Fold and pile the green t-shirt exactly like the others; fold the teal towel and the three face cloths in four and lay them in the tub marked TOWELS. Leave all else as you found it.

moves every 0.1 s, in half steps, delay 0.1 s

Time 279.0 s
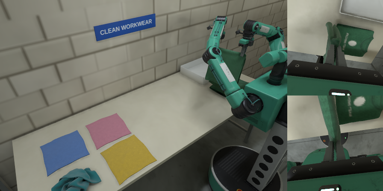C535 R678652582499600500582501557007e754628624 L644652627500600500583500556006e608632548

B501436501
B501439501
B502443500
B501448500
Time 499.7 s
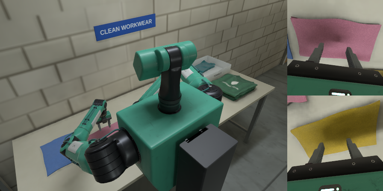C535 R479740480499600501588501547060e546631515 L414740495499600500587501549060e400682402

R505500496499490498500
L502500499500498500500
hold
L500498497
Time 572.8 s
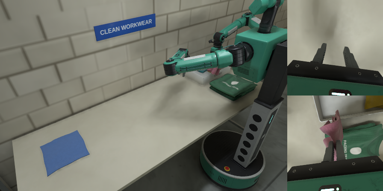C535 R652691649500600500582500558007e729615696 L572712626500600500558500418046e537648540

hold
B500504500
B499508500
B498512500
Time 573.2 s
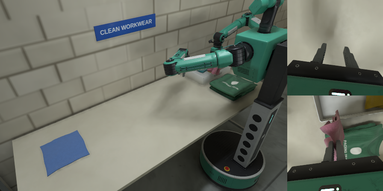C535 R652691648500600500582500558007e728615695 L572712625500600500558500418046e537648539

B498516500
B498520500
B497524500
B497528500
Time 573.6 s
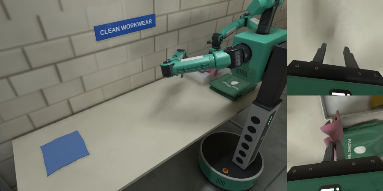C535 R645691642500600500582500558007e722615689 L565712619500600500558500418046e530648533

B496532499
B496535499
B495538500
B495541500
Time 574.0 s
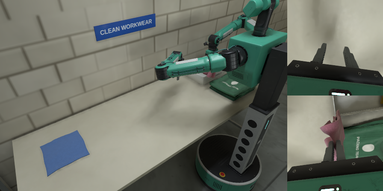C535 R636691634500600500582500557007e714615682 L556712611500600500558500418046e522648526

B495545500
B495549500
B494552500
B493554499
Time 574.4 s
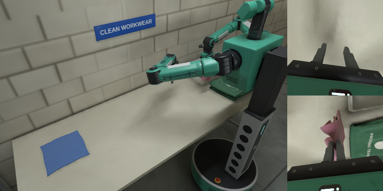C535 R621691621500600500582500557007e699615669 L541712598500600500558500418046e507648513

B493557499
B493560500
B493562500
B492565500
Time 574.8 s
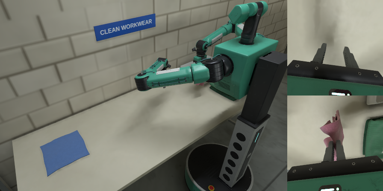C535 R603691604500600500582500557007e681615652 L522712581500600500558500418046e489648497

B492567499
B492568499
B492570500
B492571500
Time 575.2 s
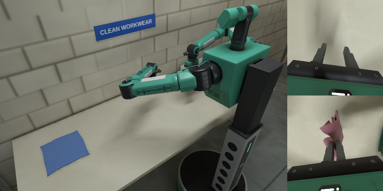C535 R581691584500600500582500557007e660615633 L500712561500600500557500418046e468648478

B491573499
B491574499
B491575500
B491576500
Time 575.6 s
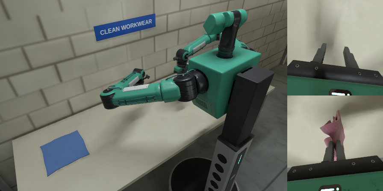C535 R557691563500600500582500557007e637615612 L477712540500600500557500418046e444648457

B491577499
B491577499
B491577500
B491576500
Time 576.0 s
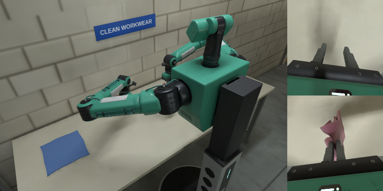C535 R532691541500600500582500557007e612615590 L452712519500600500557500418046e419648435

B491575499
B491575499
B491574500
B492573500
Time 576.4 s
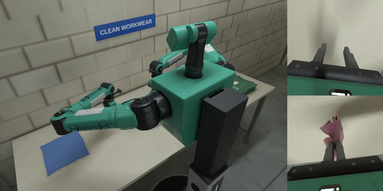C535 R508691519500600500582500557007e588615568 L428712497500600500557500418046e395648414

B492572499
B492571499
B491569500
B492567500
